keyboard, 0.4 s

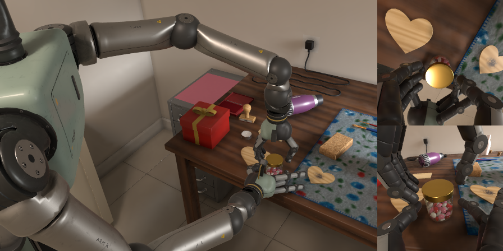R 179 841 875, 51 24 82, 85 0 -53, 67, tips 0 -44 145, 23 101 131, 0 40 147, -23 101 131. L 188 798 891, -1 100 0, 94 1 -33, 63, tips 0 40 145, 23 -40 147, 0 -40 147, -23 -40 147. Camera 879, -7 59 81, 99 11 0

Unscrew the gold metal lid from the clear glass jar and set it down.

R> d2 w6 x3 thumb 0 -2 0 index 0 1 -1 middle 0 8 1 ring 0 1 -1 L> a1 f8 z3 thumb 0 5 0 index 0 -3 0 middle 0 -3 0 ring 0 -3 0
